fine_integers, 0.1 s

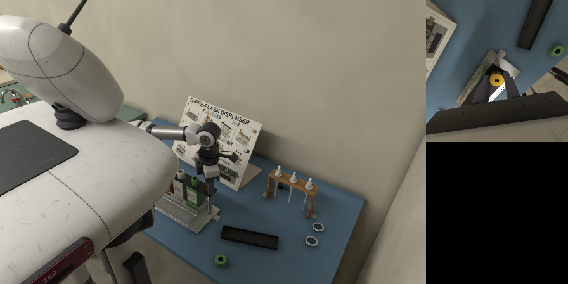R 559 -14 143, -1 1 -100, -65 -76 0, 29. Base. Camera -49 -482 852, 67 49 -56, 59 -81 -1
55898,-1399,14259,-29418,10908,126,2907,0,0,0

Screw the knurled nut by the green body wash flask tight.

56014,-1480,14262,-28986,12125,97,4408,-7,7,4
